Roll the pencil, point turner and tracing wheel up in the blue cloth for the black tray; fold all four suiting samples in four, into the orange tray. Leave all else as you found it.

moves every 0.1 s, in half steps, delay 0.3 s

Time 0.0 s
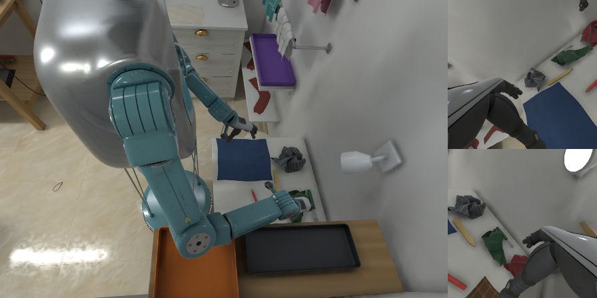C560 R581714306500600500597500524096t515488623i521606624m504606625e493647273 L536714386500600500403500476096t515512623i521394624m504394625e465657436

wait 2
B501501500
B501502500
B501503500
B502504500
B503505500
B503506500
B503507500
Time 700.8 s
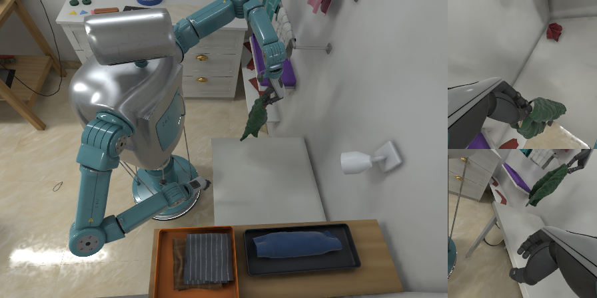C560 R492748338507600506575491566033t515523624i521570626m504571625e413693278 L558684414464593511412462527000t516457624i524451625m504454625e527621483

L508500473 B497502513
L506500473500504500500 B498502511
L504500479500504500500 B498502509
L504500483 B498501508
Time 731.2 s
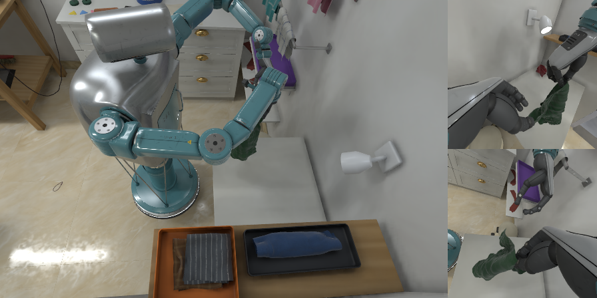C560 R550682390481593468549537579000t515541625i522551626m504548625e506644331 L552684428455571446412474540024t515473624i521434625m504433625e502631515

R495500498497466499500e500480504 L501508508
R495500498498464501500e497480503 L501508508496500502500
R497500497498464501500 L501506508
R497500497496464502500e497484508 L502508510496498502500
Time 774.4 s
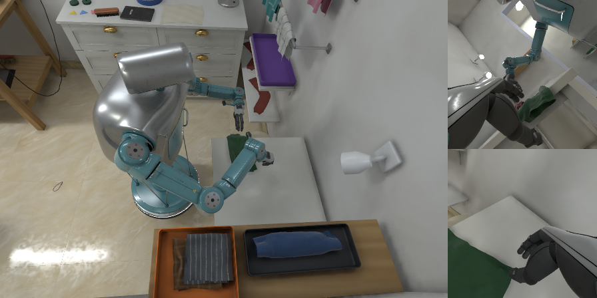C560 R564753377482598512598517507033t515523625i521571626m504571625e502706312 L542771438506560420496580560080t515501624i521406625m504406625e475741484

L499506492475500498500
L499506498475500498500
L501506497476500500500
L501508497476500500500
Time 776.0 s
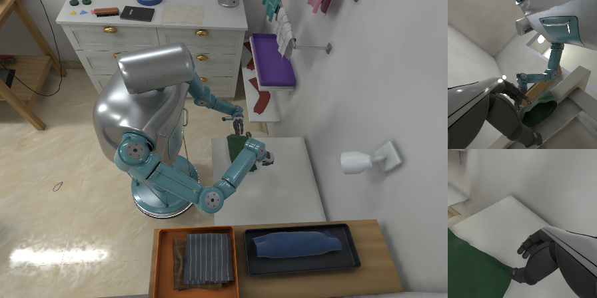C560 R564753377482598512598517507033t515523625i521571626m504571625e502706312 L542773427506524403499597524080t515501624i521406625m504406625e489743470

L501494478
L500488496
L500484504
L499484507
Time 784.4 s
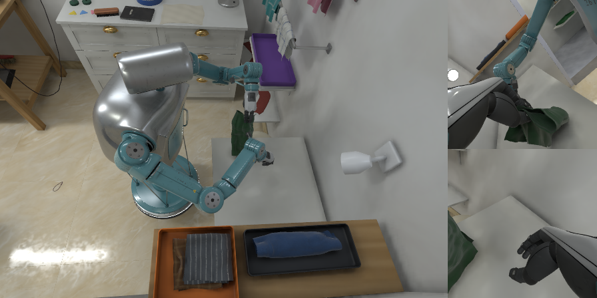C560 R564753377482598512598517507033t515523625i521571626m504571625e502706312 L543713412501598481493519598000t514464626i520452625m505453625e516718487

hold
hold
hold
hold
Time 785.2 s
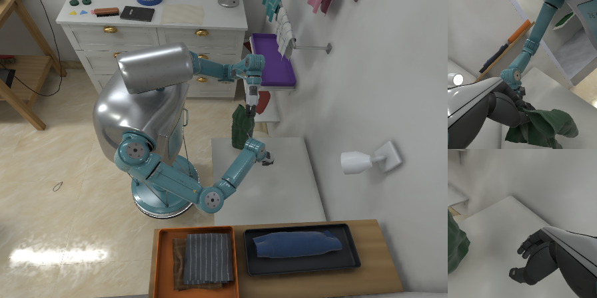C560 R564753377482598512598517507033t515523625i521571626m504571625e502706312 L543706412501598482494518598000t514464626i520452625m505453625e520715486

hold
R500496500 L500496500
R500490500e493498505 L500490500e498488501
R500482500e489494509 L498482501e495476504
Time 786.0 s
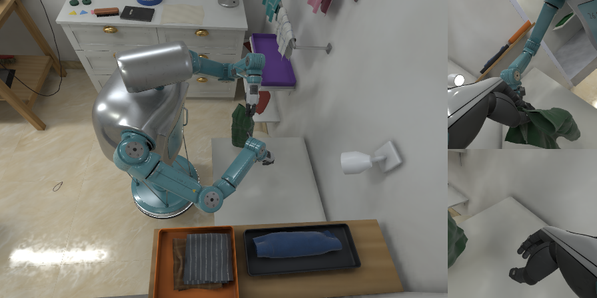C560 R564750377482598512598517507033t515523625i521571626m504571625e501704314 L543703412501598482494518598000t514464626i520452625m505453625e519710486

R500452500e486460513 L500452500501498497500e493446503
R500448500501500497500e488456512 L500446500e495442502
R500448500e487456510 L500448500500500500500e495442502
R500454500500500500500e490456511 L500454500e491448504
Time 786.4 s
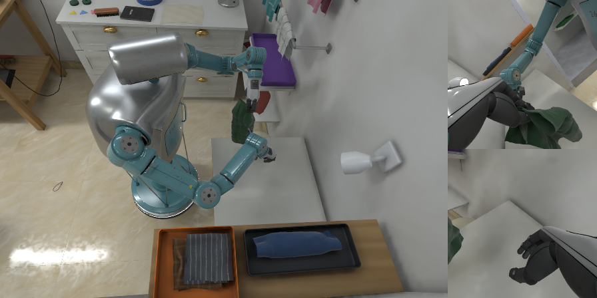C560 R564741377482598513598517507033t515523625i521571626m504571625e498696316 L543694412501598482494518598000t514464626i520452625m505453625e518700487

R500458500e490456513 L501458502e492452501
R500458500e490458511 L500458500e492452501
R500456500e490458511 L500456500e492452501
R500460500e490458511 L500458500e492454501
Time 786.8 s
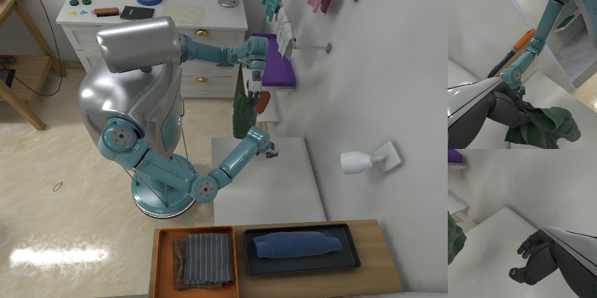C560 R564730377482598513598517507033t515523625i521571626m504571625e496687319 L543683412501598483494517598000t514464626i520452625m505453625e516688488

R500460500e491456510 L500460500e492454501
R500460500e491458510 L500462500e492454501
R500458500e491456510 L500458500e494454501
R500458500e491456510 L500458500e493454499
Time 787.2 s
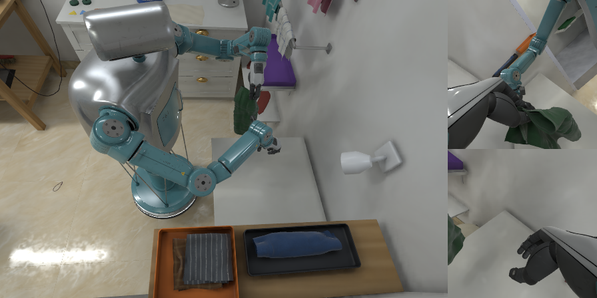C560 R564722377482598513598517507033t515523625i521571626m504571625e494678321 L543675412501598483494518598000t514464626i520452625m505453625e515678488

R500456500e491454510 L500456500e494452501
R500458500e491456510 L500458500e494452501
R500460500e493456510 L500458500e494454501
R500460500e492458508 L500460500e494456501
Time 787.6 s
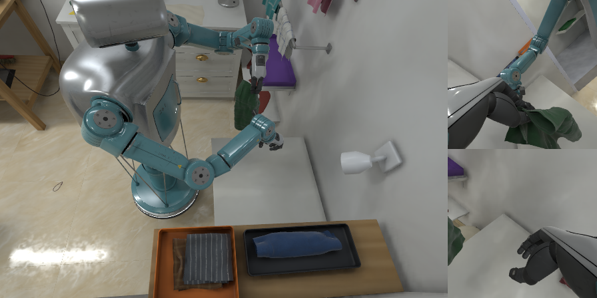C560 R564713377482598513598517507033t515523625i521571626m504571625e492669323 L543666412501598483494517598000t514464626i520452625m505453625e513668488

R500460500e492458508 L500460500e494456501
R500456500e493456510 L500456500e496454500
R500456500e493456510 L500456500e496452500
R500458500e495456509 L500458500e496454500
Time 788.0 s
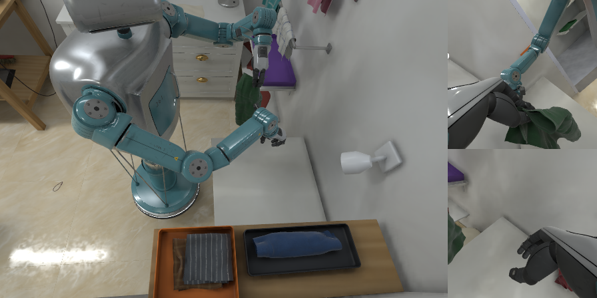C560 R564704377482598513598517507033t515523625i521571626m504571625e491659325 L543657412501598483494517598000t514464626i520452625m505453625e512658488

R500462500e494458507 L500462500e496456500
R500462500e494458507 L502462499e496456500
R500458500e495458509 L502458499e497454499
R500458500e495458509 L500458500e497456499
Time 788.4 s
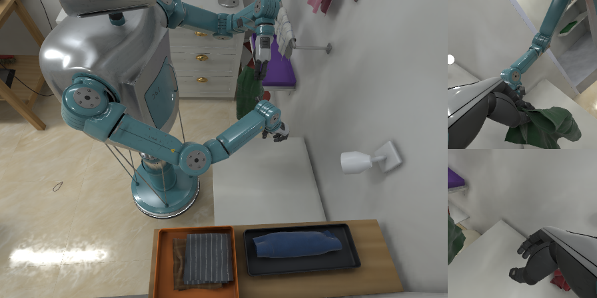C560 R564694377482598513598517507033t515523625i521571626m504571625e489650327 L543647412501598483494517598000t514464626i520452625m505453625e511649488

R500460500e495458509 L500460500e496456500
R500458500e494456507 L500458500e496456500
R500458500e496456506 L500456500e497454499
R500458500e496458506 L500456500e497454499
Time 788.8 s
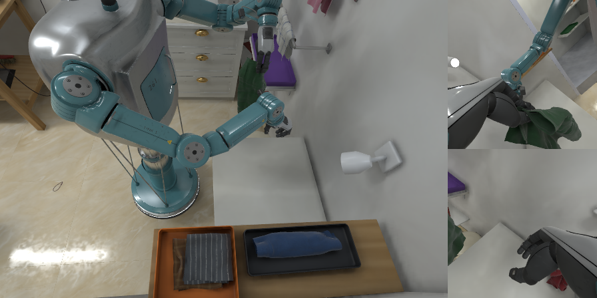C560 R564687377482598513598517507033t515523625i521571626m504571625e488641328 L543639412501598483494517598000t514464626i520452625m505453625e510639488

R500458500e497458508 L500458500e498454501
R500458500e497458508 L500458500e498454501
R500458500e496458506 L501458502e497456499
R500458500e496458506 L500458500e497456499
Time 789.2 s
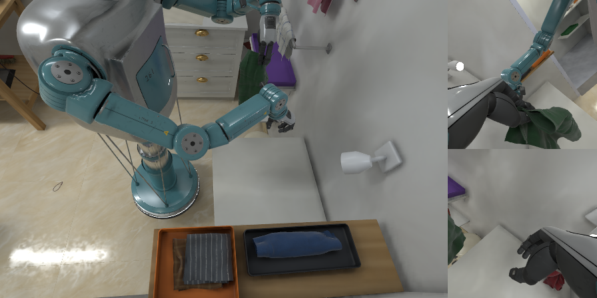C560 R564677377482598513598517507033t515523625i521571626m504571625e487632330 L543630412501598483494517598000t514464626i520452625m505453625e509630488

R500458500e497458508 L500458500e498454501
R500458500e497458508 L500458500e498454501
R500456500e497458508 L500456500e500454500
R500456500e499458507 L500456500e499454498
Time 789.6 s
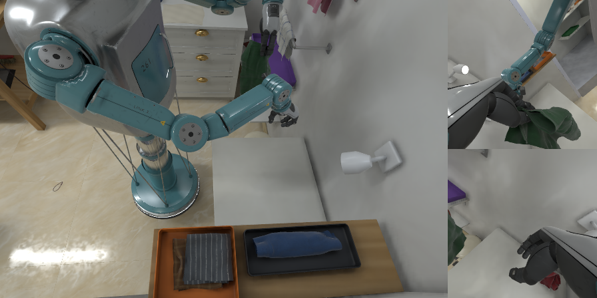C560 R564669377482598513598517507033t515523625i521571626m504571625e487623331 L543621412501598483494517598000t514464626i520452625m505453625e509620488

R500460500e497458508 L500458500e500454500
R500464500e497460508 L500464500e496456502
R500470500e497464508 L500470500e496462502
R500476500e496474506 L500478500e498472501
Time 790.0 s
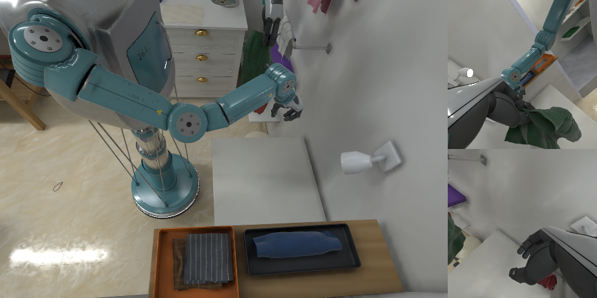C560 R564659377482598513598517507033t515523625i521571626m504571625e486614333 L543612412501598483494517598000t514464626i520452625m505453625e508611488

R500484500e498486505 L500484500e500482500
R500492500e498496505 L502490499e502488499
R500496500
hold
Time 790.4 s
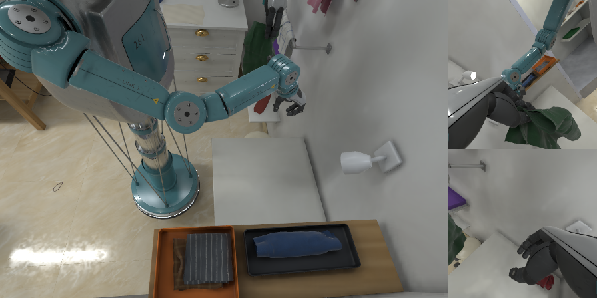C560 R564654377482598513598517507033t515523625i521571626m504571625e485609334 L543607412501598483494517598000t514464626i520452625m505453625e507605489

hold
hold
hold
R474506485498492496500 L499498498501504502500
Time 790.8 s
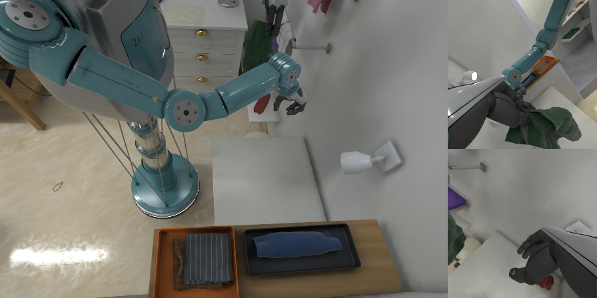C560 R564653377482598513598517507033t515523625i521571626m504571625e485609334 L543606412501598483494517598000t514464626i520452625m505453625e508604489

R446512471497484493500 L498498495503506501500
R431518463495482489500 L496496491503508501500
R431516463495480489500 L493496490502508499500
R432516464494480492500 L495496493502508499500
R433516468494480492500 L498498495503510501500
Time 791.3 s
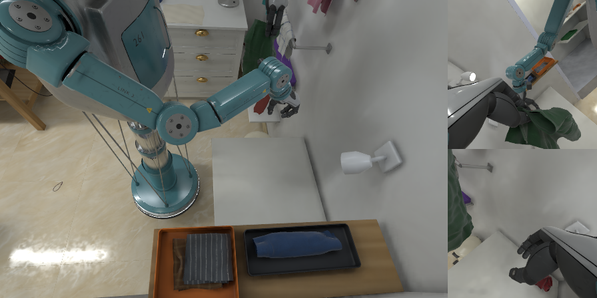C560 R555655372487599509598512515033t515523625i521571626m504571625e478617324 L543605411500599484497516599000t514464626i520452625m505453625e509603487

R435516465495480489500 L497498493503510501500
R434516464495480489500 L496496491502508499500
R434516464496480491500 L496496491502508499500
R433516466496482491500 L497498493503508501500
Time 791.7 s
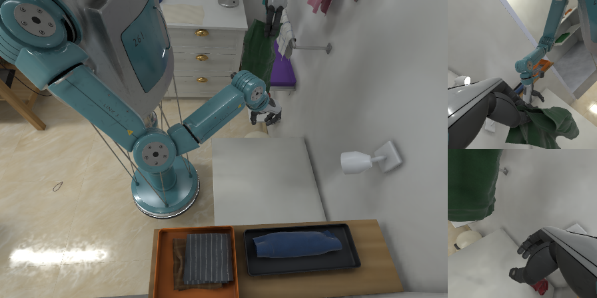C560 R541659365494600503596505529033t515523625i521571626m504571625e465623311 L542605410499599485504515599000t514464626i520452625m505453625e510602485

R432518469498482495500 L499498492503508501500
R431520472500480496500 L498498490502508499500
R431520473503478497500 L497498488502510499500
R431518473504478498500 L497498488502510499500
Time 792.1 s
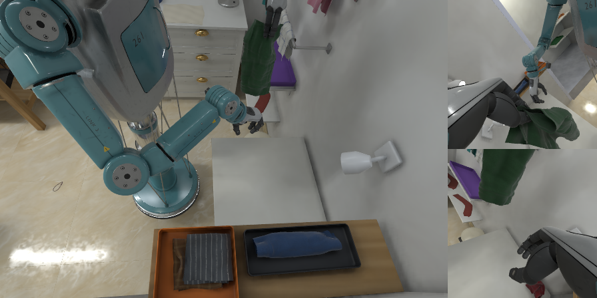C560 R527662357500600500591499542033t515523625i521571626m504571625e452625299 L541604408498599487510513599000t514464626i520452625m505453625e512601482

R431518472504480498500 L498498490502508499500
R431520472503480497500 L500500489502508499500
R430520474503480497500 L500500489502510499500
R430518474503480497500 L497498488502510499500
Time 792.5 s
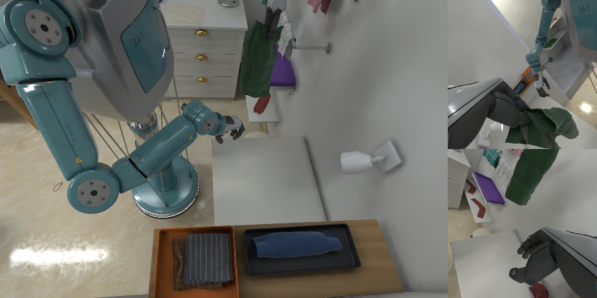C560 R512666352503600503583496555033t515523625i521571626m504571625e438622288 L541604405498599488516512598000t514464626i520452625m505454625e513600479

R431518472503480497500 L497498488502508499500
R434518474503482497500 L498498490503508501500
R459512485502488499500
L499500498500502500500
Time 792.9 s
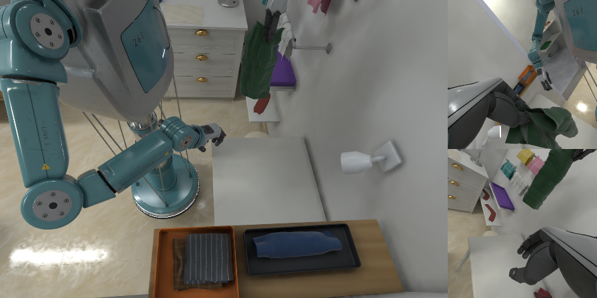C560 R498670346506600505574492567033t515523625i521571626m504571625e425615279 L540604403497599490523511597000t515464626i520452625m505454625e515599476

R500500500
R502500499
hold
hold
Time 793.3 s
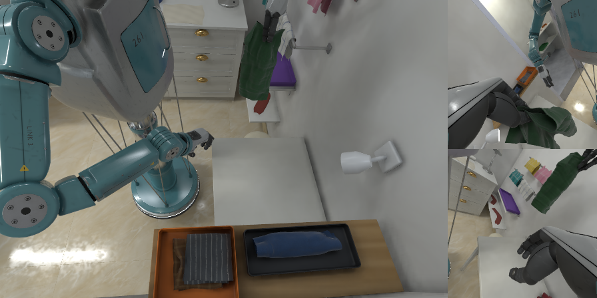C560 R492671344506600506570491571033t515523625i521571626m504571625e421611276 L540604402497599490525510596000t515464626i520452625m505454625e515599475

hold
hold
hold
hold
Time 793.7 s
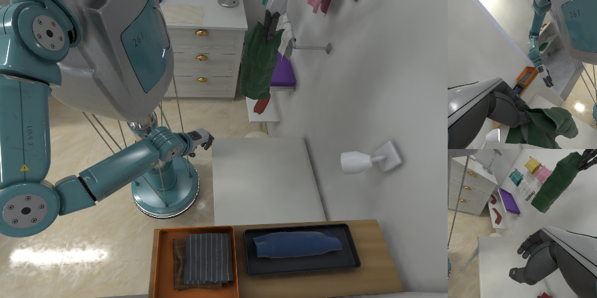C560 R492671344506600506570492571033t515523625i521571626m504571625e421611276 L540604402497599490525510596000t515464626i520452625m505454625e515599475

hold
hold
hold
hold
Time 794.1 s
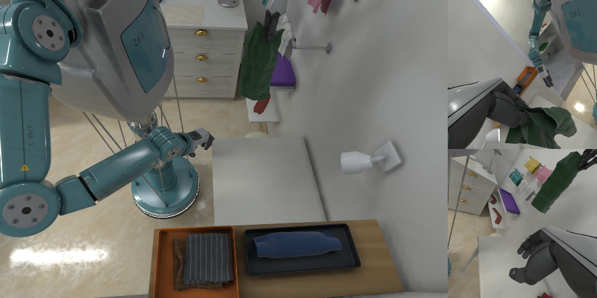C560 R492671344506600506570492571033t515523625i521571626m504571625e421611276 L540604402497599490525510596000t515464626i520452625m505454625e515599475

hold
hold
hold
hold
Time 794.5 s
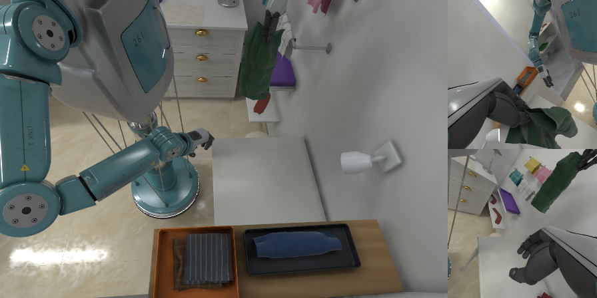C560 R492671344506600506570492571033t515523625i521571626m504571625e421611276 L540604402497599490525510596000t515464626i520452625m505454625e515599475

hold
B501500496
B503499488
B505498479
B508497471
B510496462
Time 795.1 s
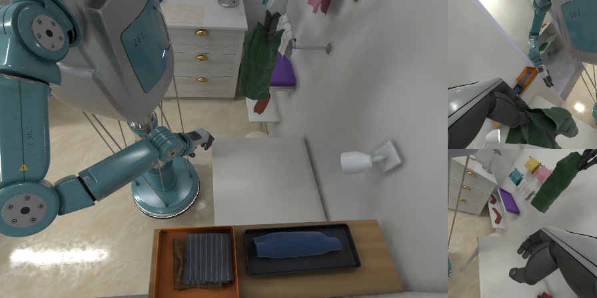C560 R492671343506600506571492569033t515523625i521571626m504571625e420611276 L540604401497599490527510596000t515464626i520452625m505454625e517599473

B512495454
B514494447
B516493440
B517493434
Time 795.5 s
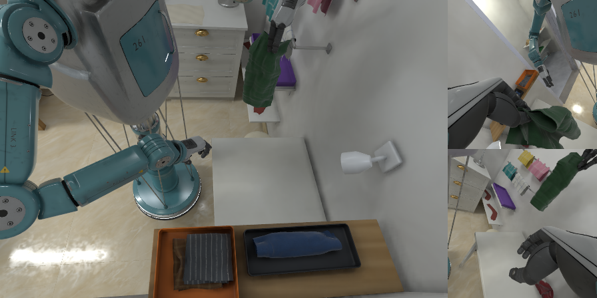C560 R489671333507600505579492561033t515523625i521571626m504571625e410611275 L543604385496599491537510592000t515464626i520452625m505454625e528599460

B518492429
B519491426
B520491422
B520491420
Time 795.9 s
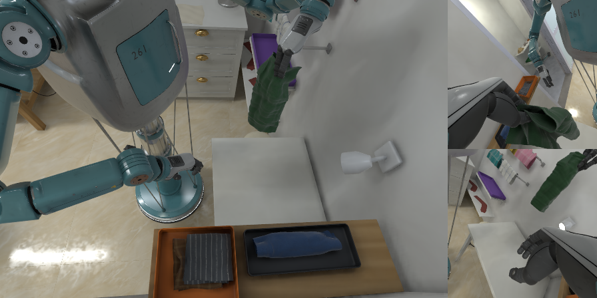C560 R481671318507600504589492544033t515523625i521571626m504571625e392611276 L545604358494599492554510583000t515465626i520452625m505454625e544599435

B520491419
B521491419
B521491419
B520491421
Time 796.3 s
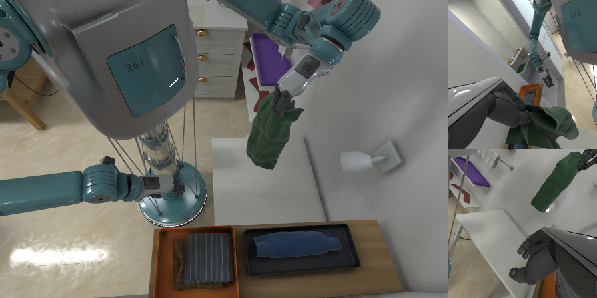C560 R467671301508600502597492522033t515523625i521571626m504571625e370611282 L538604325492599494573510568000t515465626i520452625m505454625e556599400

B519491424
B518491428
B517492432
B516493438
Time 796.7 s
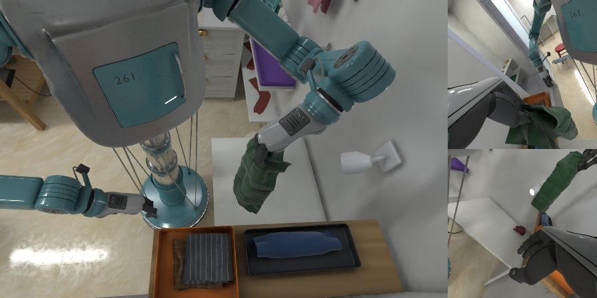C560 R449671288508600500600492498033t515523625i521571626m504571625e351611293 L524604294491599496587510548000t515465626i520452625m505454625e559599363

B515494444
B513495452
B510496459
B508497467
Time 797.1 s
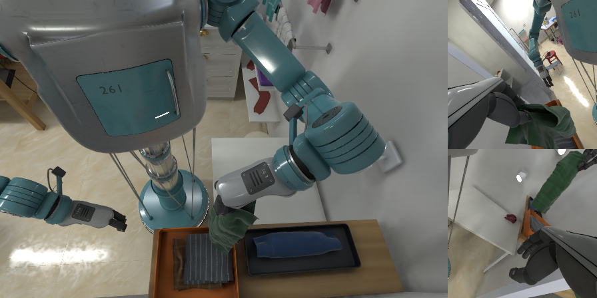C560 R433671281508600498597491479033t515523625i521571626m504571625e338611305 L508604273490599498595510531000t515465626i520452625m505454625e555599333

B506498476
B504499485
B502499493
hold
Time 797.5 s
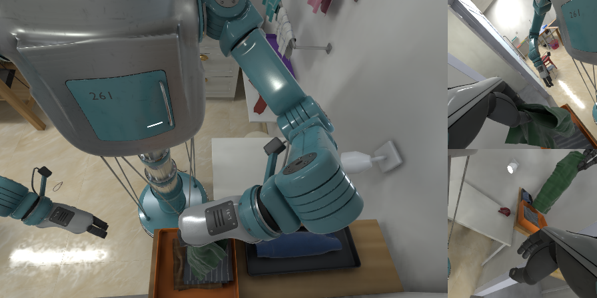C560 R424671279508600498595491469033t515523625i521571626m504571625e332611313 L497604263490599499597510521000t515465626i520452625m505454625e551599318

hold
hold
hold
hold
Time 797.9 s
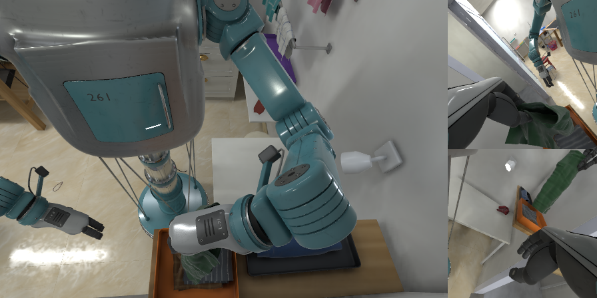C560 R423671279508600497594492468033t515523625i521571626m504571625e331611313 L496604262490599499598510520000t515465626i520452625m505454625e550599316

hold
hold
hold
hold
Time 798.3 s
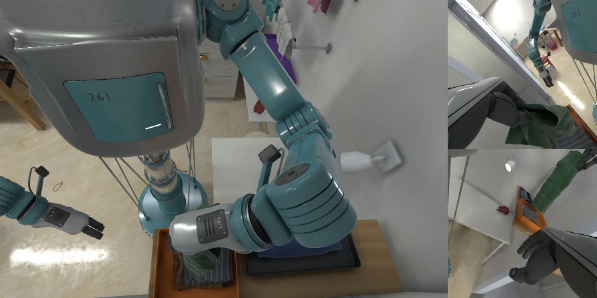C560 R423671279508600497594492468033t515523625i521571626m504571625e331611313 L496604262490599499598510520000t515465626i520452625m505454625e551599316

hold
hold
hold
hold
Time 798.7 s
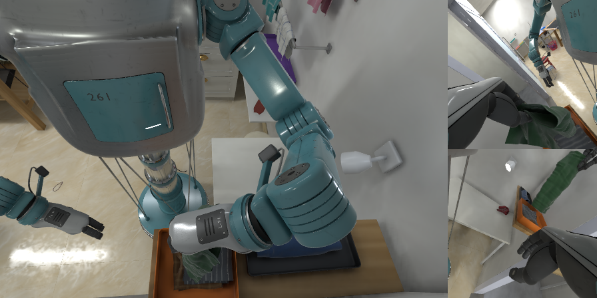C560 R423671279508600497594492468033t515523625i521571626m504571625e331611313 L496604262490599499598510520000t515465626i520452625m505454625e551599316

hold
hold
hold
hold
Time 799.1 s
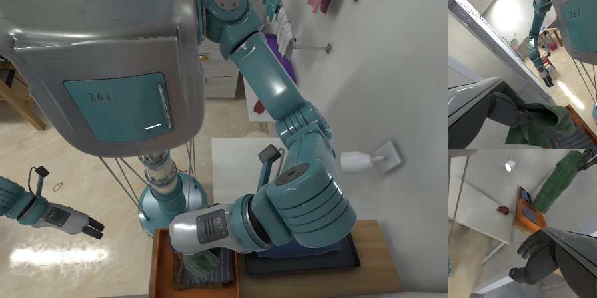C560 R423671279508600497594492468033t515523625i521571626m504571625e331611313 L496604262490599499598510520000t515465626i520452625m505454625e551599316

hold
hold
L496502500499504494500
L490504498501506488500
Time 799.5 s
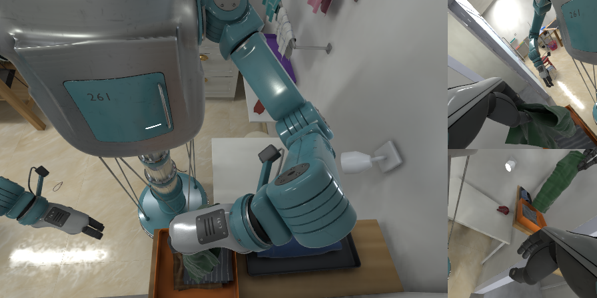C560 R423671279508600497594492468033t515523625i521571626m504571625e331611313 L496604262490599499598510520000t515465626i520452625m505454625e551599316

L488504497502508486500
L488506497502508486500
L489506496501508487500
L488506497501506487500
